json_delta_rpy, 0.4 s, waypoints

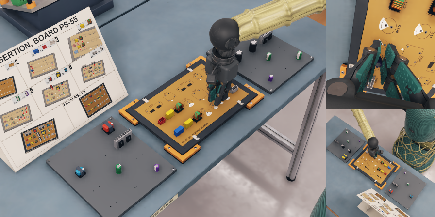R 638 -69 56, 0 0 -100, 100 9 0, 12. Camera -68 724 1102, 53 -44 -72, -63 -77 0

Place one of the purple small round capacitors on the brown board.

{"arm": {"position": {"x": 0.2, "y": 0.2, "z": -2.5}, "rotation": {"roll": 0.0, "pitch": 0.0, "yaw": -0.1}, "grip": 0.00}}
